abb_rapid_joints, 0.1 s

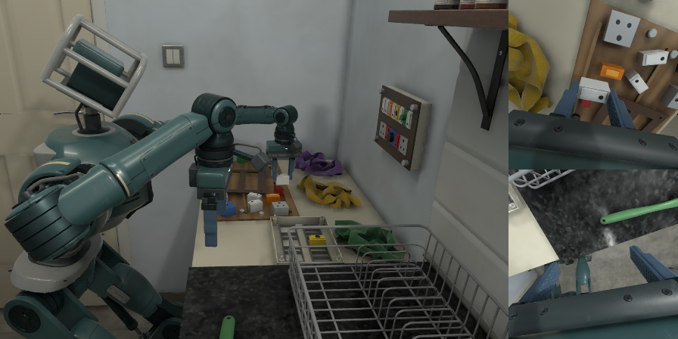R joints 130 61 -98 104 -63 111 -133, 382 -298 248, 0 0 -100, 0 -100 0, 110. L joints 98 52 -88 84 94 -99 -44, 512 322 101, -1 1 -100, -97 -23 1, 43. Torso joints 259. Base. Camera 488 -971 617, -5 93 -36, 100 6 2
T_ROB_R: MoveAbsJ [130.2,60.7,-98.0,104.4,-63.4,111.0,-132.7], vmax, fine, tool0;
T_ROB_R: g_MoveTo 110.0;
T_ROB_L: MoveAbsJ [97.8,52.3,-88.0,84.2,94.1,-99.3,-44.4], vmax, fine, tool0;
T_ROB_L: g_MoveTo 43.2;
Set_torso [258.9];
Set_base [0.0,0.0,0.0];

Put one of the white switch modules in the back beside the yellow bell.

T_ROB_R: MoveAbsJ [130.2,60.6,-98.0,104.3,-63.4,111.0,-132.7], vmax, fine, tool0;
T_ROB_L: MoveAbsJ [96.7,42.3,-86.7,79.6,93.9,-98.8,-41.0], vmax, fine, tool0;
T_ROB_L: g_MoveTo 33.2;
Set_base [-0.1,0.1,0.0];
